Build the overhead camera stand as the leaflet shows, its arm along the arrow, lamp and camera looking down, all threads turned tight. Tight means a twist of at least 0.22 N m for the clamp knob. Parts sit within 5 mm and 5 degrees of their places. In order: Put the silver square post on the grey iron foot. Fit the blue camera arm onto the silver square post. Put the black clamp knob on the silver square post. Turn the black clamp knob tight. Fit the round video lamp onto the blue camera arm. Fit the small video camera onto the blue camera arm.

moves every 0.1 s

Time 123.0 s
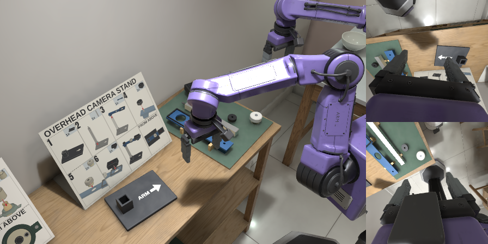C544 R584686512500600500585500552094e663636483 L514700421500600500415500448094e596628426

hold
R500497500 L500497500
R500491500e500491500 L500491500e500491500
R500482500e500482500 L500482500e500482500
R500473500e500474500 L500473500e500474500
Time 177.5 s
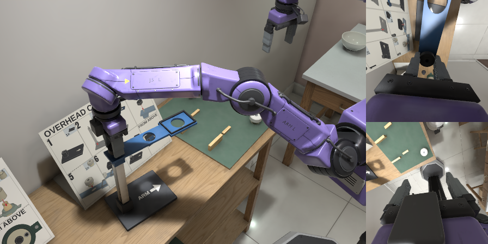C544 R581665510500600500583500555094e660614483 L454683408500600499552500415036e538629406

L500500501501570500500
L500500501501570500500
L500500501501570500500
L500500501501571499500
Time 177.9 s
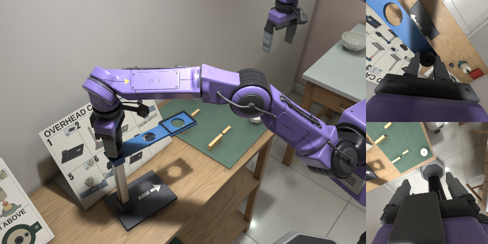C544 R581665510500600500583500555094e660615483 L454683409499600499473499404036e538629403

L500500501502571499500
L500500500502571499500
L500500500502571499500
L501500500501570499500
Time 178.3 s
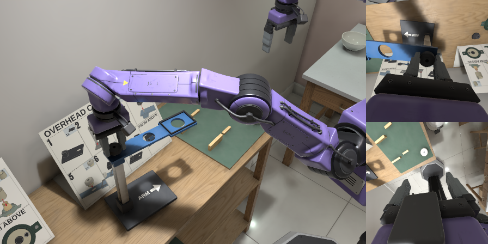C544 R581665510500600500583500555094e660615483 L453683408499600499411499455036e537629398

L501500501501570499500
L501500501501570499500
L501500500501571499500
L501500500501571499500
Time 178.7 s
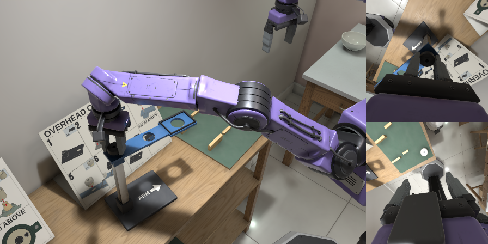C544 R581665510500600500584500555094e660615483 L453683409499600500406500535036e536630393

L501500500500571499500
L501500500500570499500
L501500500500570499500e496506490
L501500500500570499500
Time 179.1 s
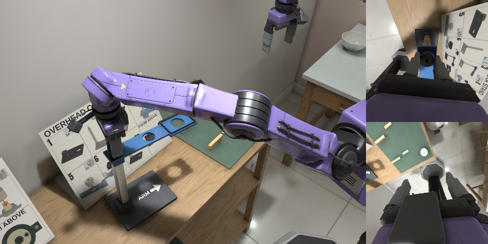C544 R581665510500600500584500555094e660615483 L453684409500600500463500593036e535632388

L501500500500571499500
L501500500500571499500
L501500499500571499500
L501500499500567499500
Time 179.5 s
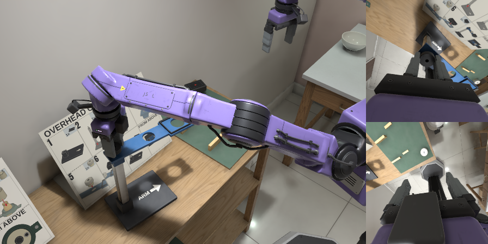C544 R581665510500600500584500555094e660614483 L454684409500600499543501590036e534634385

L501500500501547499500
L500500500500525500500
hold
hold
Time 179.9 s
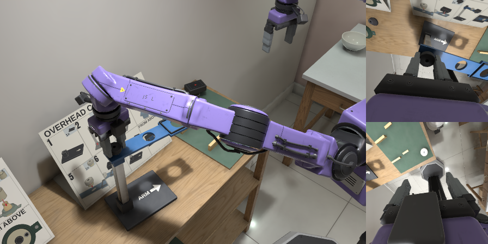C544 R581665510500600500583500555094e660614483 L454684409500600499569501572036e533636382

hold
hold
L500500500500500500512
hold
hold
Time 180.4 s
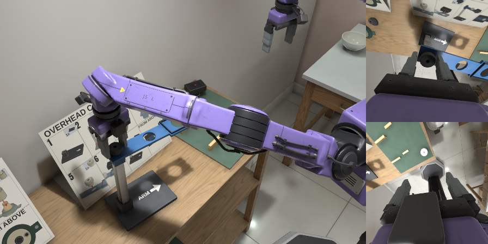C544 R581665510500600500583500555094e660614483 L454684409500600499569501572048e533636383

hold
L501500500501488500500
L501500500501466500500
L501499500500445500500
